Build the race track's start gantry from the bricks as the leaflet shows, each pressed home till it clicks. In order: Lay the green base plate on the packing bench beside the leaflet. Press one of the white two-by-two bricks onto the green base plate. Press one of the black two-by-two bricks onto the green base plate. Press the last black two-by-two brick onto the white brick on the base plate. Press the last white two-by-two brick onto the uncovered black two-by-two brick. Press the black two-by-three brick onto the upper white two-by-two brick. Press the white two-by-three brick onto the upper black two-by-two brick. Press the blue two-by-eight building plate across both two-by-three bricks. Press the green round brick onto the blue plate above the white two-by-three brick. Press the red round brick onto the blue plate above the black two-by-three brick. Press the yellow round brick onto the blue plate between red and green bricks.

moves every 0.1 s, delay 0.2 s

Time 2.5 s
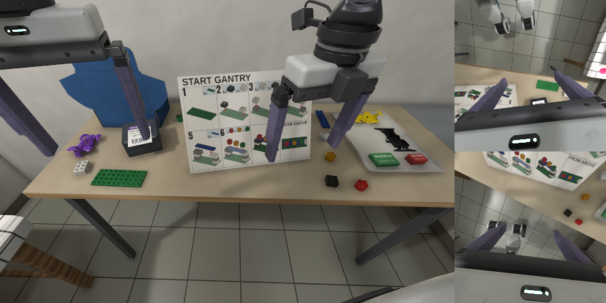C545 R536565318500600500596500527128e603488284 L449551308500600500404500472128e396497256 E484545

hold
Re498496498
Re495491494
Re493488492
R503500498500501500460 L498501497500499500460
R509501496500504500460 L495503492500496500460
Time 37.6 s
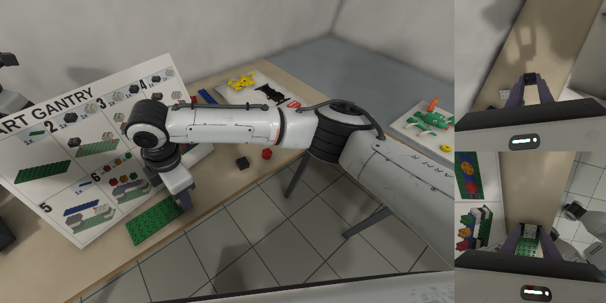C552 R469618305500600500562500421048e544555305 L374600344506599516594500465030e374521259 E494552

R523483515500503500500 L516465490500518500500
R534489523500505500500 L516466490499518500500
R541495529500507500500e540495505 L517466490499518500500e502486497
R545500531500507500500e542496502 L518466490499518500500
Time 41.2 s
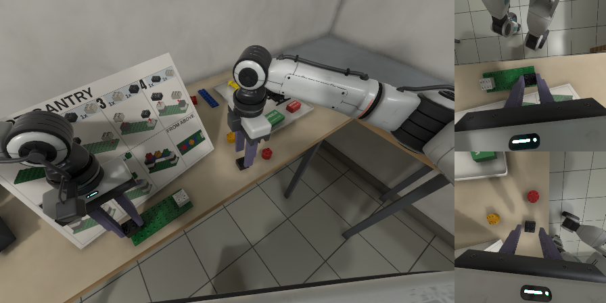C552 R511611334500600500538500407048e580551305 L444615284510599486421500438030e374524260 E494552

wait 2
L501502501
L501503502
L500502501
hold
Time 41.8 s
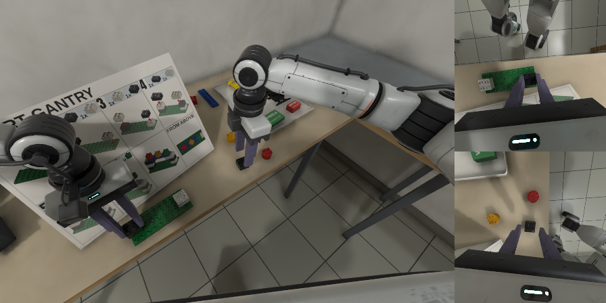C552 R511611334500600500538500407048e580551305 L444616285510599486421500438030e375525261 E494552

hold
hold
L500503500
L500506500
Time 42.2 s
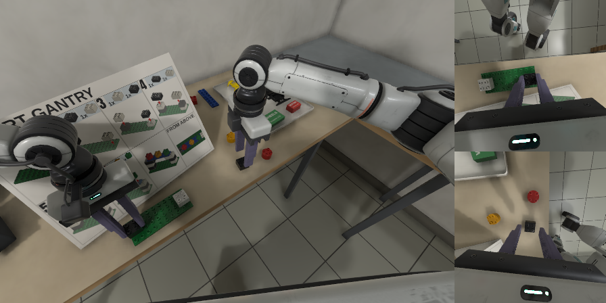C552 R511611334500600500538500407048e580551305 L444616285510599486421500438030e374525261 E494552

L500507500
R500501500 L500507500
R499507501500497500500 L500509500
R499513501500495500500 L500510500
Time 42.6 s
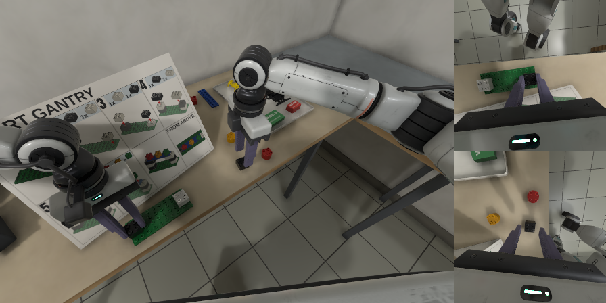C552 R511611334500600500538500408048e580551305 L444618285510599487421500438030e375525261 E494552

R499516501500496500500
R499516501
R500513500 L500506500
R500509501 L500502500
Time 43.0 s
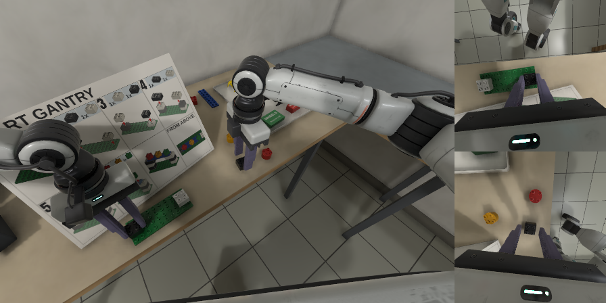C552 R511617334500600500543500410048e580554305 L444618285511599487421500438030e374526261 E494552

R500505501 L500501500
hold
hold
R500500499500500500468
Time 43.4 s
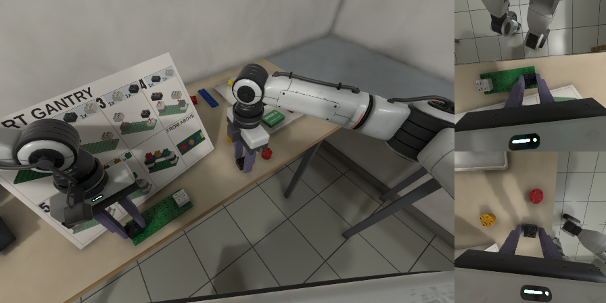C552 R511620334500600500543500410048e580555304 L444618285510599487421500438030e374526261 E494552

hold
R500500500
hold
hold
hold
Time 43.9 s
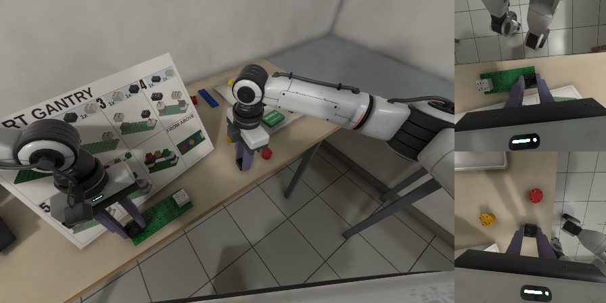C552 R511620334500600500543500410030e580555304 L444618285510599487421500438030e374526261 E494552

hold
hold
L500501500500500500518
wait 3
L500500500
hold
hold
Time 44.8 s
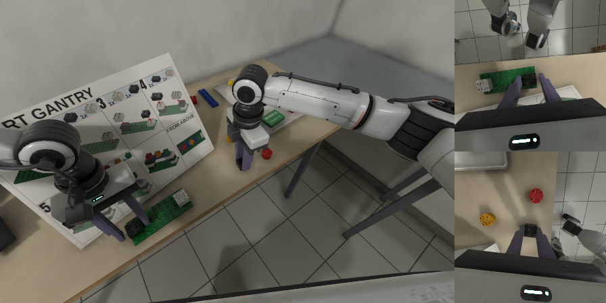C552 R511620334500600500543500410030e580555304 L444618285510599487421500438048e374526261 E494552

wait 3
L500496500
L499488500
L496477502500497500500
L492468506500492500500
R500496500 L488461509500487500500e492486481
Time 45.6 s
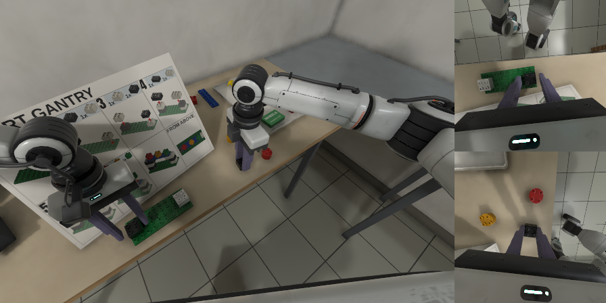C552 R511620334500600500543500410030e580555304 L443614285511599487422500438048e373524259 E494552

R500490500 L484458511500484500500e492485478
R495483497500499500500 L482458512499482500500
R487478492500498500500e493488505 L482460512499482500500
R477478485500496500500 L483463511500482500500
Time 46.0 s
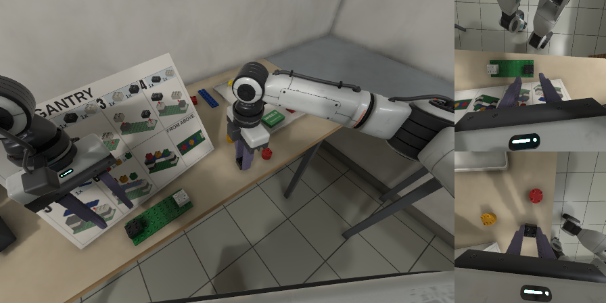C552 R511617334500600500543500410030e579553305 L438597289513599490436501423048e370518249 E494552

R467483477500495500500 L483466511500482500500
R461488473500494500500 L483468511500482501500
R459492472500494500500 L483470511500481501500
R459494472500494500500 L484472511500482500500
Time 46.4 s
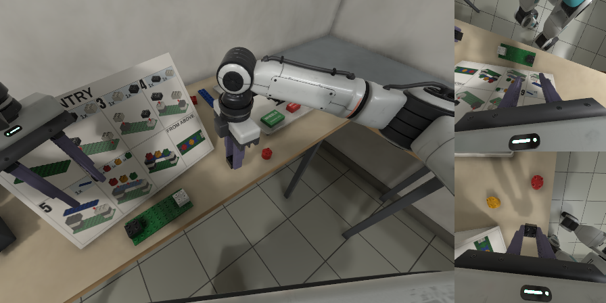C552 R499608326500600500548500413030e570550308 L430581294516598493460500408048e368516243 E494552

R459495472500494501500 L484474511500482500500
R460496473500494501500e464497499 L484476511500482500500
R464498475500494500500e466495498 L484477511500482500500
R470502480500495500500 L483478511500482500500
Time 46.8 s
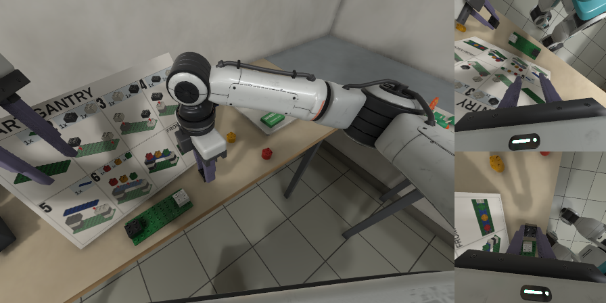C552 R479606312500600500557500418030e553550308 L422567300517598499491500400048e367515240 E494552

R478508486499496501500 L483478511500482501500e502492498
R487512491 L484479511500482501500e503489499
R495513496 L484479511500482500500
R499509500 L482481511500482500500
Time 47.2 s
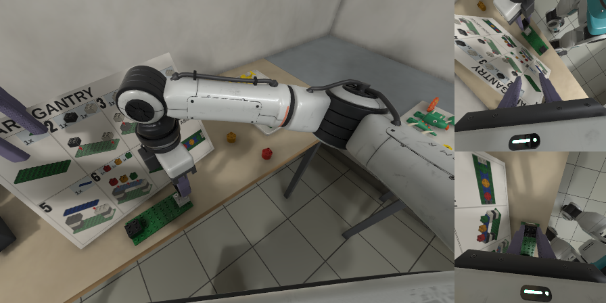C552 R470608306500600500562500422030e544550306 L415558304517599503515500401048e368511239 E494552

L481484511500482501500
R501501500 L481488512500482501500
L481494512500482500500
R500500500 L480499512500482500500
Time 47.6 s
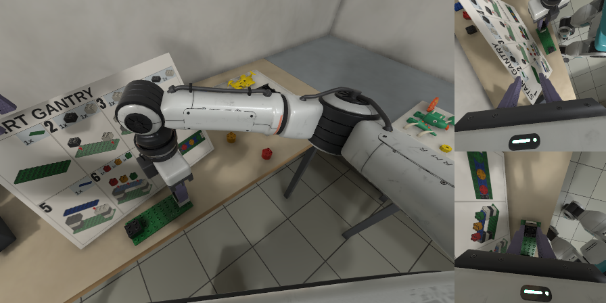C552 R469611305500600500562500422030e544551306 L407551309515599507542500409048e369510239 E494552

L479501512500482500500
L480501512500482500500
L480501512501481501500
L480502512501481501500
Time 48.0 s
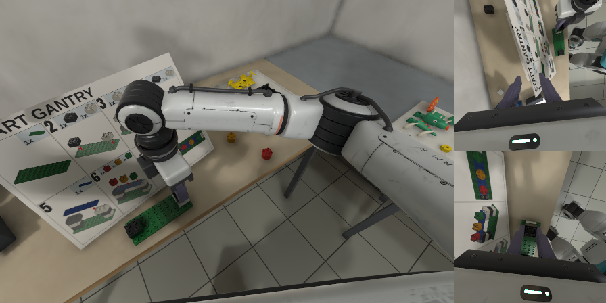C552 R469611305500600500562500422030e544552306 L399550314514599510565499424048e369510240 E494552

L480504511500482500500
L481507510500482500500e501497500
L482510509500482501500e500499499
L483511508500482501500
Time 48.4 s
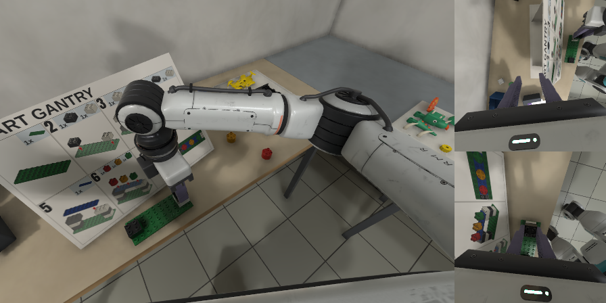C552 R469611305500600500562500422030e544552306 L390551319510599514584499445048e369510240 E494552

L483513508500482500500
L483514508501482500500
L483514508501482500500
L483514508500482500500
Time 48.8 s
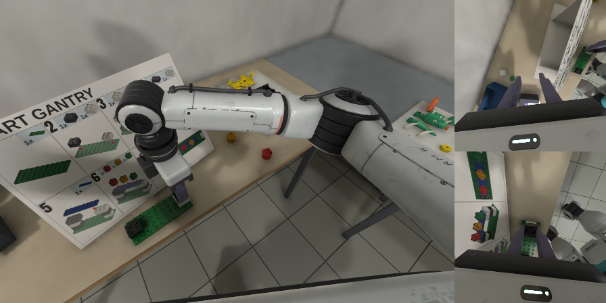C552 R469611305500600500562500422030e544552306 L382557322505599516596499470048e368511240 E494552

L483514508500482501500
L484513508500482501500
L484514507500482500500
L483514507500482500500
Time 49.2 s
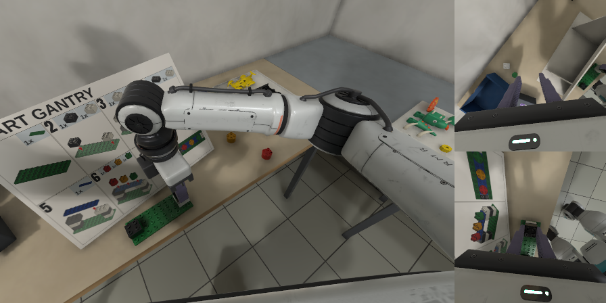C552 R469611305500600500562500422030e544552306 L375563326500599517600500498048e368513242 E494552

L483514507501482500500
L484514507501482500500e502498505
L484515507500482501500
L484515507500482501500
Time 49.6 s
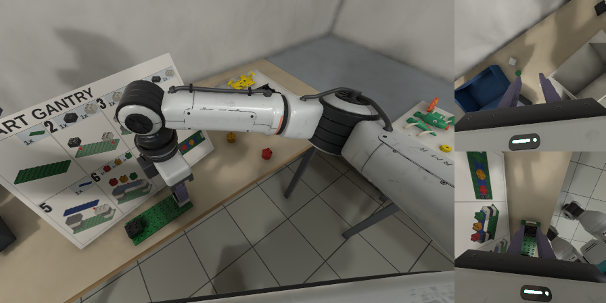C552 R469611305500600500562500422030e544552306 L367569329496599516597499525048e369513244 E494552

L484516507500482500500
L484516507500482500500
L484517507500482500500
L484518506501482501500
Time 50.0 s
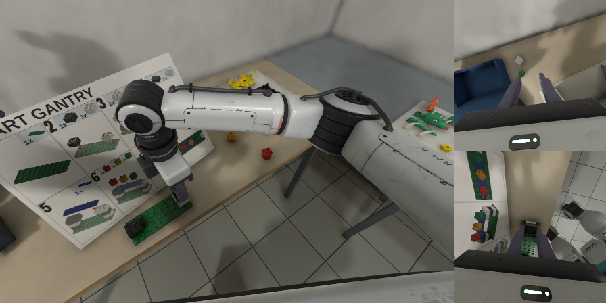C552 R469611305500600500562500422030e544551306 L360576332492599514586500551048e371514248 E494552

L485519506501482501500
L485521506500482500500
L485522507500482500500
L485523507500482500500e505513515
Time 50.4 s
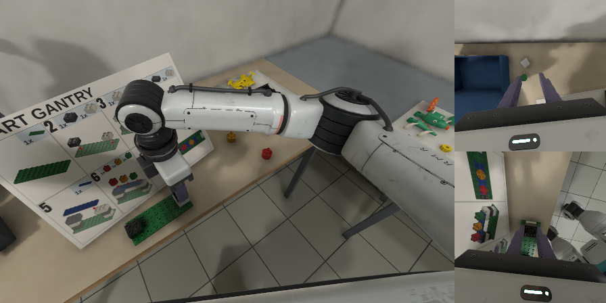C552 R469611305500600500562500422030e544551306 L353584335488599512568500573048e372516253 E494552

L486524506500483500500
L488526504500485501500
L490525504501487501500
L492526503501490500500
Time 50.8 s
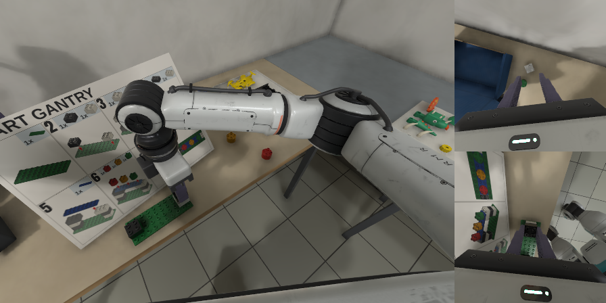C552 R469611305500600500562500422030e544551306 L347596338485599507545500590048e375521260 E494552

L494529503500492500500
L496527502500494500500
L498519501500497500500
L499510501500498501500
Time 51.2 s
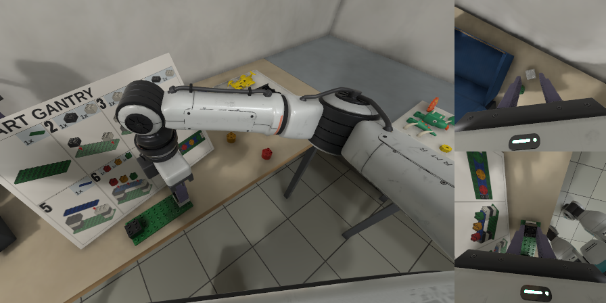C552 R469611305500600500562500422030e544552306 L344607339484599505533500594048e377527265 E494552

L500504501
L500501500
hold
hold
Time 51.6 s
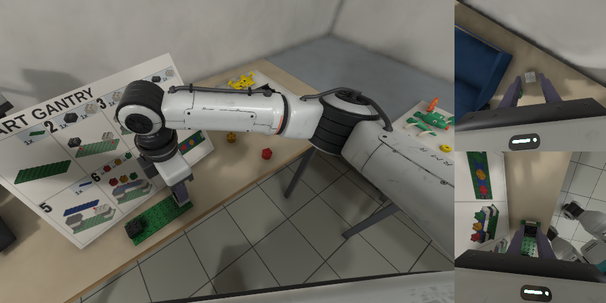C552 R469611305500600500562500422030e544552306 L344611339484599505531500595048e378529266 E494552

hold
R500502499
R500504499
hold
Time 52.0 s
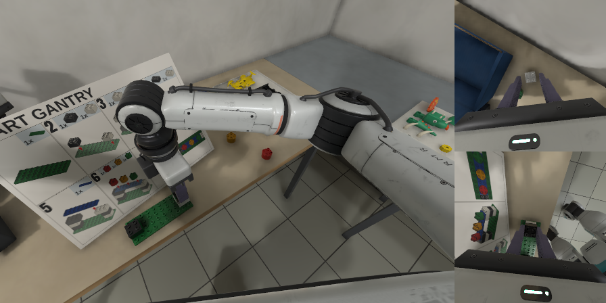C552 R469611305500600500562500422030e544552306 L344611339484599505531500595048e377529266 E494552

hold
hold
R498500498
R497500497
R499500499
